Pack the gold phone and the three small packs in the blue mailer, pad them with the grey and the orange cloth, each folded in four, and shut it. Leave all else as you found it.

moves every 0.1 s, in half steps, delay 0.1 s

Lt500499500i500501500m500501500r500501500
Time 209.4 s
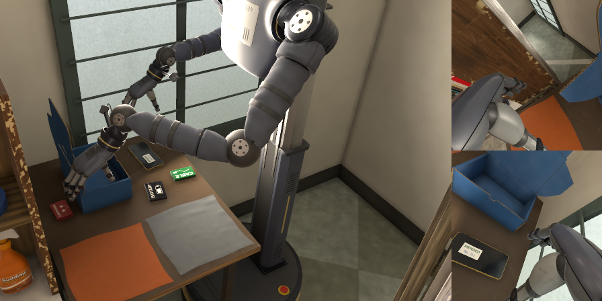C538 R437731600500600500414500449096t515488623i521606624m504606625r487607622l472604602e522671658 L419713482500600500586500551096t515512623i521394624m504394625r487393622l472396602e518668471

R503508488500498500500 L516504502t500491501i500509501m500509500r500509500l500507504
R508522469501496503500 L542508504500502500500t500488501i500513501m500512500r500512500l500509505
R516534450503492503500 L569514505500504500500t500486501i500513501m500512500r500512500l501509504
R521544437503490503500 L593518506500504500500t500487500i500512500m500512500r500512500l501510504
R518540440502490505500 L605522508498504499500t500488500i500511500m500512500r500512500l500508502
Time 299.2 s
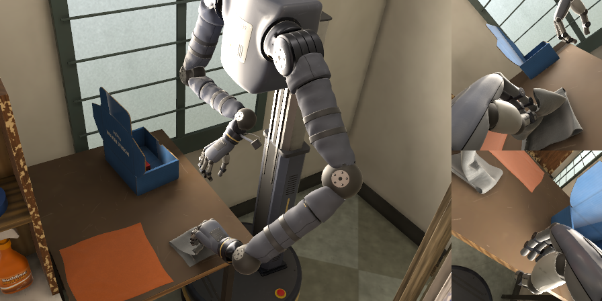C538 R506755546497600502415498448026t515526625i521567626m504567625r488568622l473570609e481701623 L498754473467585541551553432000t517461624i524447626m503452625r487453622l473451609e578673453

L506534492
L503520497
hold
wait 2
Lt501475489i496515494m501505497r500498500l499498500
Lt499490495i498503497m501494499r500492500l498492501
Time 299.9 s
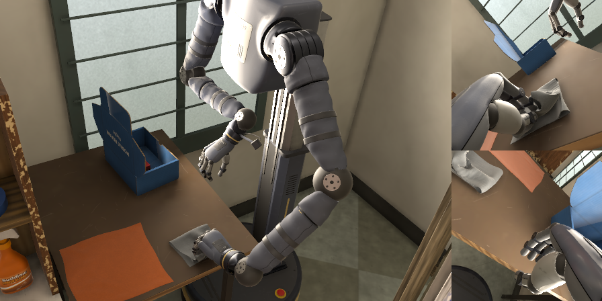C538 R506755546497600502415498448026t515526625i521567626m504567625r488568622l473570609e481701623 L500762471466584542550555433000t517461624i524447626m503452625r487453622l473451609e574679456

L500498500t499508500i499489500m500484501r499479502l498481501
Lt499516500i499487499m500481501r500485500l500480500
Lt499519501i499485499m500484500r501492499l501488499
Lt499510500i499492499m500493499r501494499l501494499
Lt500502500i500497500
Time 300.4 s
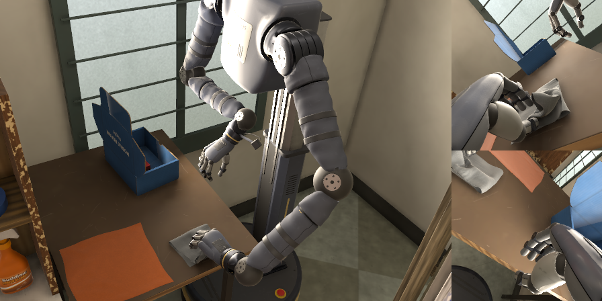C538 R506755546497600502415498448026t515526625i521567626m504567625r488568622l473570609e481701623 L500762471466584542551554433020t516470624i521435626m504434626r487435622l471432610e574678456

Lm500501500
Li500501500
Li500501500
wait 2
L506494492
L514486477
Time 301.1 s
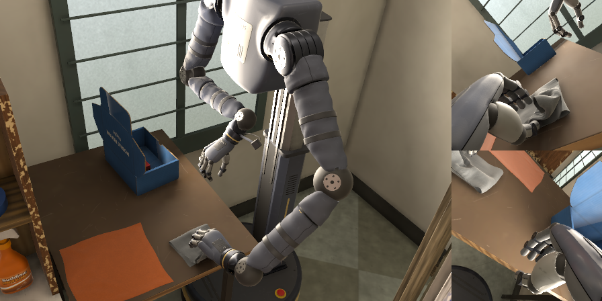C538 R506755546497600502415498448026t515526625i521567626m504567625r488568622l473570609e481701623 L500762471466584542551554433029t515476624i521431625m504431625r488430622l472428609e574678456

L521478470
L521468470
L512464487495500496500
L492470514487502490500
L478482537478502485500
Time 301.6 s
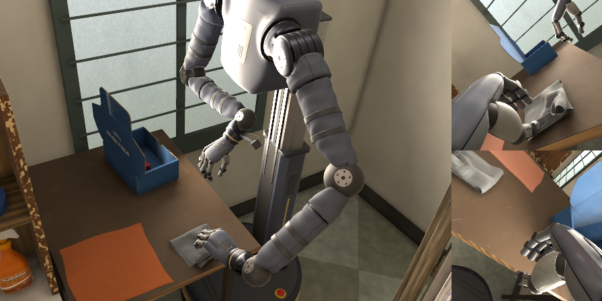C538 R506755545497600502415498448026t515526625i521567626m504567625r488568622l473570609e481701623 L504754465468586540552551431029t515476624i521431625m504431625r488430622l472428609e579672452

L471496549473502480500
L469504554472502480500
L467508554471502482500
L468508552471502482500
L467508554472502480500
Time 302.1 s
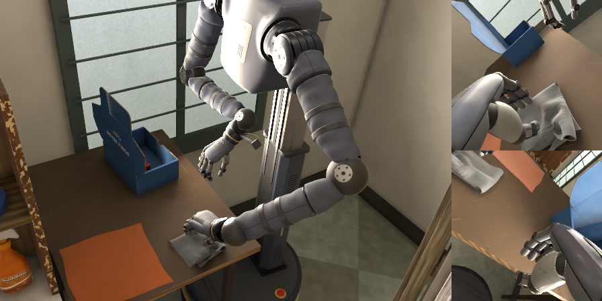C538 R506755546497600502415498448026t515526625i521567626m504567625r488568622l473570609e481701623 L498754476483597519556525421029t515476624i521431625m504431625r488430622l472428609e578665446

L469506550473502480500
L471506544476502484500
L479504530481500488500
L490502513
hold
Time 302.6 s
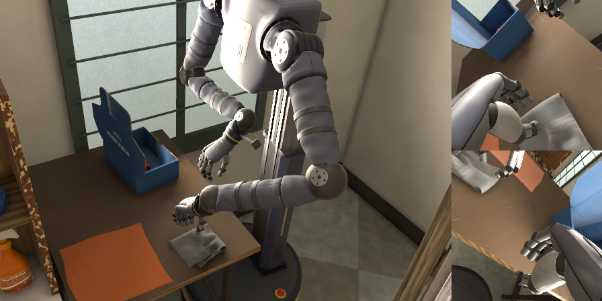C538 R505755546497600502415498448026t515526625i521567626m504567625r488568622l473570609e481701623 L490756488500600496557497418029t515476624i521431625m504431625r488430622l472428609e566667444

L503500499
hold
L499510502499498502500
L496528505499494502500
L495538507500494500500
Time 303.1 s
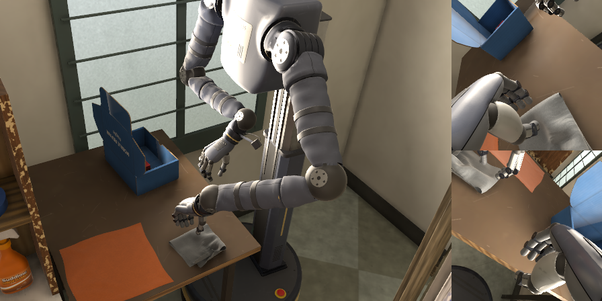C538 R506755546497600502415498448026t515526625i521567626m504567625r488568622l473570609e481701623 L490758488499600495558497419029t515476624i521431625m504431625r488430622l472428609e565668445

L498534504500496500500
L499528502
L500524500
L500516500
hold
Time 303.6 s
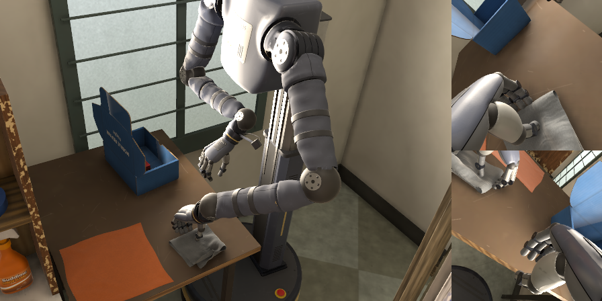C538 R506755546497600502415498448026t515526625i521567626m504567625r488568622l473570609e481701623 L489766489499600495560497420030t516476624i521431625m504431625r488430622l472428609e564673448

hold
Lt499499500
hold
Lt499496500i500504500m500505500r500506500l501505500
hold
Lm500505500r500506500l500505500
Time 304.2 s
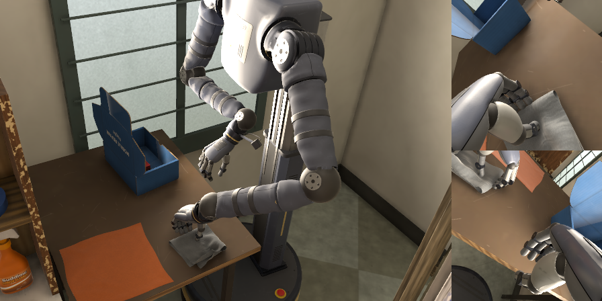C538 R506755546497600502415498448026t515526625i521567626m504567625r488568622l473570609e481701623 L489766489499600495560497420029t515476624i521431625m504432625r488431622l472429609e564673448

Lt499500500i500504500m500505500r500506500l500505500
L500508500500500500500i500504500m500505500r500506500l500505500
Li500504500m500505500r500506500l500505500
Lt500499500i500505500m500506500r500506500l500505500
Li500505500m500506500r500506500l500505500
